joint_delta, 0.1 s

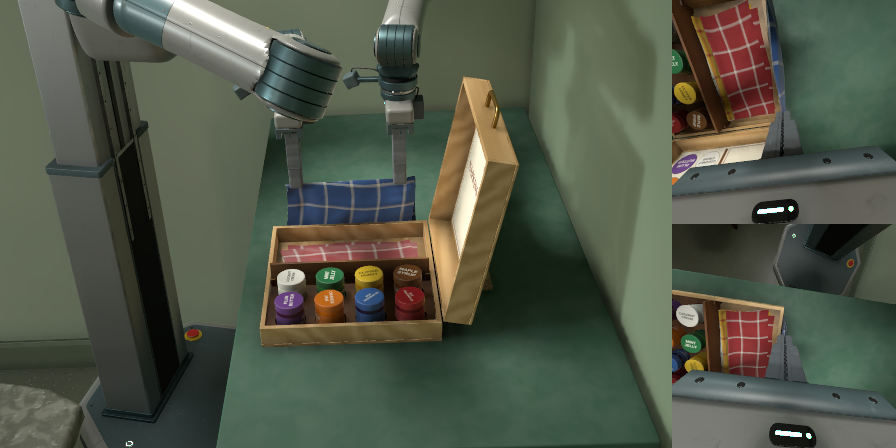R joints 79 27 -114 138 -118 79 -77, 344 -100 936, 0 0 -100, -23 97 0, 2. L joints 75 9 -96 94 74 -83 100, 536 -58 938, 0 0 -100, -23 97 0, 2. Torso joints 848. Base. Camera 811 -1515 1751, -23 82 -52, 97 24 -5

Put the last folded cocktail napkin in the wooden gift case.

R495532486497482488473503 L491474498464493507492503
